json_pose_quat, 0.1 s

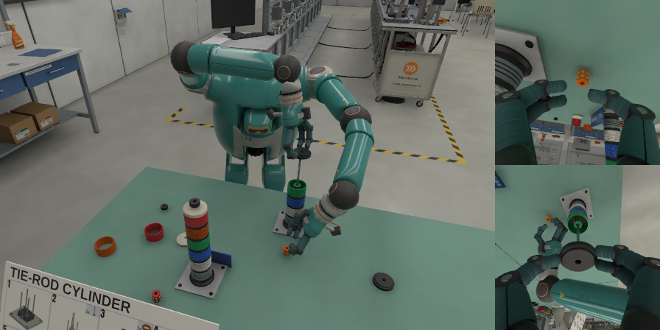R 517 107 274, 14 21 -97, -87 50 -1, 46, tips 0 -32 130, 12 30 130, -12 32 132. L 634 86 45, -17 -48 -86, 98 -17 -9, 27, tips 0 23 129, 12 -22 131, -12 -22 131. Base. Camera 1316 -42 746, -84 0 -54, 0 100 1
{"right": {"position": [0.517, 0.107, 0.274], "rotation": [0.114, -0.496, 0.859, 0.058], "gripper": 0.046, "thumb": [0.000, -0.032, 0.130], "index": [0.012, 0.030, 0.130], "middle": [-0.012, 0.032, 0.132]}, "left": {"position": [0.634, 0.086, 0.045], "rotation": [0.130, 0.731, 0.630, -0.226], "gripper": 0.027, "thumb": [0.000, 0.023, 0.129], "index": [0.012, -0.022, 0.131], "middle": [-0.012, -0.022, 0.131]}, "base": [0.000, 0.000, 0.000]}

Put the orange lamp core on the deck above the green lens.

{"right": {"position": [0.517, 0.106, 0.254], "rotation": [0.115, -0.496, 0.859, 0.058], "gripper": 0.031, "thumb": [0.000, -0.026, 0.128], "index": [0.012, 0.026, 0.129], "middle": [-0.012, 0.027, 0.130]}, "left": {"thumb": [0.000, 0.022, 0.129]}}
